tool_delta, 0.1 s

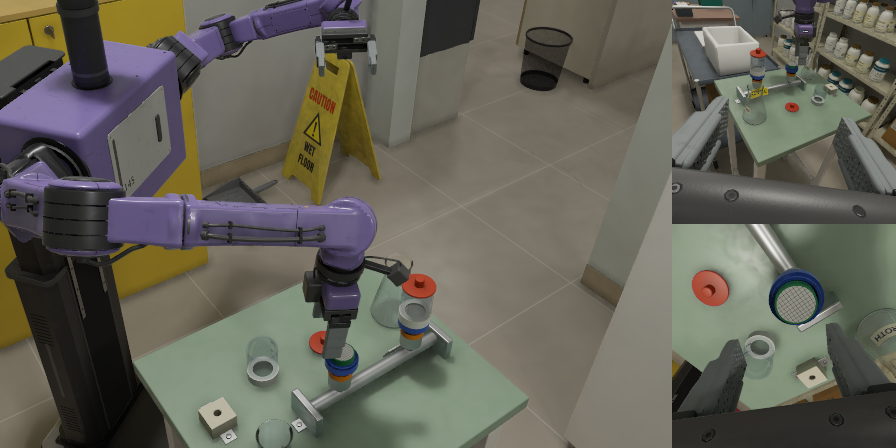R 18 791 742, -10 99 1, 20 3 -98, 72. L 48 615 1300, 7 24 -97, -100 5 -6, 94. Base. Camera 955, 2 62 79, 100 -4 0

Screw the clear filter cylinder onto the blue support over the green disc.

R468478508496502462500 L500501500 B500500500
